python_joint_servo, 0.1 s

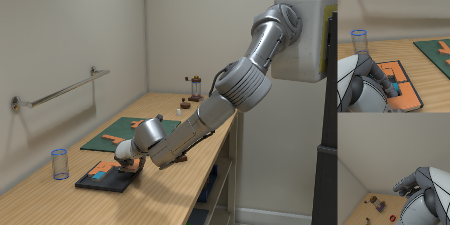R joints -30 33 77 135 -93 79 -115, 292 -483 404, 70 54 -47, 57 -82 -10, 104, tips 9 -10 133, 25 112 135, 7 113 135, -11 113 131. L joints -29 73 -17 97 -28 10 138, 409 503 51, 19 -57 -80, -94 -35 2, 11, tips 15 -31 134, 17 -68 136, 7 -49 68, -11 -47 60. Torso joints 820. Base. Camera -468 1495 600, 57 -77 -27, -81 -59 -1
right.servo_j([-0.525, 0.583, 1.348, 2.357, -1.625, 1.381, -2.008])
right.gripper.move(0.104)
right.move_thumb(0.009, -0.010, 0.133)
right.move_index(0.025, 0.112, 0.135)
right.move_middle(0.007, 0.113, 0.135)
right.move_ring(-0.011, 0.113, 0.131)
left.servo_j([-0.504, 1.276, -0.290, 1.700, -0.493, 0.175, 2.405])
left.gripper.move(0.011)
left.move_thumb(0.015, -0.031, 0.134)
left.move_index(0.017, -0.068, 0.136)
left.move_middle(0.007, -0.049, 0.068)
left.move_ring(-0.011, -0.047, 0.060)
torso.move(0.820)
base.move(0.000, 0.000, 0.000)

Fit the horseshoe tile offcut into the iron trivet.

left.servo_j([-0.501, 1.278, -0.295, 1.704, -0.494, 0.169, 2.408])
left.gripper.move(0.000)
left.move_thumb(0.016, -0.044, 0.130)
left.move_index(0.018, -0.055, 0.132)
